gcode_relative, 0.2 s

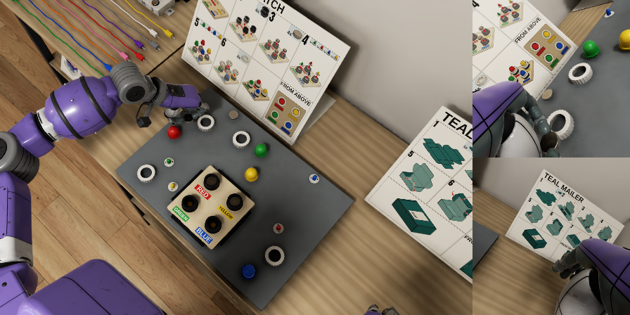R 500 -180 268, 0 0 -100, 100 0 0, 96, tips 15 -12 123, 21 106 124, 4 106 125, -13 107 122. L 591 413 59, 0 1 -100, -94 33 0, 10, tips 18 -29 106, 18 -64 108, 7 -44 68, -10 -40 60. Base. Camera 350 -79 987, 26 33 -91, 77 -63 0

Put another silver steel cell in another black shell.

T2 G91 G1 X-28.1 Y-38.1 Z8.9 A-0.2 B0.2 C-1.3 S6.8
T2 M100 (middle) 0.0 0.0 -1.9
T2 M100 (ring) 0.0 -1.0 -0.7
